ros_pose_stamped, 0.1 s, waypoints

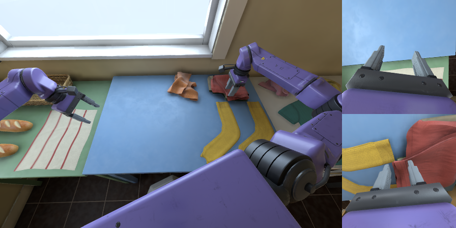R 426 -524 913, -1 0 -100, 93 -37 -1, 44. L 537 169 962, -15 -39 -91, -77 62 -14, 70. Base. Head -24 57. Camera 114 -29 1433, 49 -22 -84, -41 -91 0
right_pose: {position: {x: 0.4261, y: -0.5238, z: 0.9129}, orientation: {x: -0.828, y: -0.561, z: 0.005, w: 0.006}}
right_gripper: {position: 0.0438}
left_pose: {position: {x: 0.5370, y: 0.1693, z: 0.9621}, orientation: {x: 0.410, y: -0.886, z: 0.150, w: 0.155}}
left_gripper: {position: 0.0705}
base: {forward: 0.0000, left: 0.0000, turn_left: 0.000}
head: {pan: -0.419, tilt: 1.002}

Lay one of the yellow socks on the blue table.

right_pose: {position: {x: 0.4177, y: -0.4834, z: 0.9073}, orientation: {x: -0.828, y: -0.560, z: -0.001, w: -0.003}}
left_pose: {position: {x: 0.5370, y: 0.1698, z: 0.9619}, orientation: {x: 0.410, y: -0.886, z: 0.150, w: 0.156}}
base: {forward: 0.0007, left: 0.0000, turn_left: 0.000}
head: {pan: -0.414, tilt: 1.000}
